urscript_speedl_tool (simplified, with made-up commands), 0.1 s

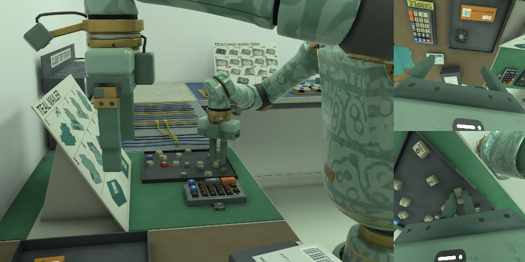R 59 390 1076, -1 100 0, 90 1 -44, 18. L -96 151 479, 0 100 0, -3 0 100, 110. Base. Camera 408, 0 27 96, 100 0 0

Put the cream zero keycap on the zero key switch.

right: speedl(in_tool([-0.019, 0.011, -0.048, -0.01, 0.01, 0.08]), a=5)
right: rq_move(225)
left: speedl(in_tool([0.000, 0.000, 0.000, 0.00, 0.00, 0.00]), a=5)
left: rq_move(0)
set_base([0.000, 0.000, 0.00])
